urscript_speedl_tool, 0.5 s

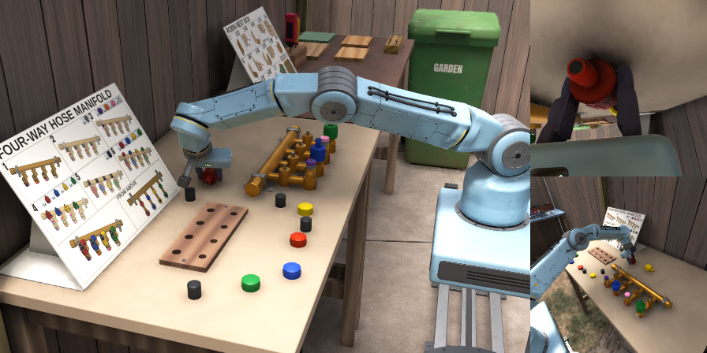R -159 642 1334, 4 90 43, -99 0 10, 37. Camera 662, 0 44 90, 100 0 0

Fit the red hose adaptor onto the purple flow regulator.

speedl(in_tool([-0.033, -0.025, -0.098, 0.25, -0.08, -0.80]), a=5)
rq_move(160)
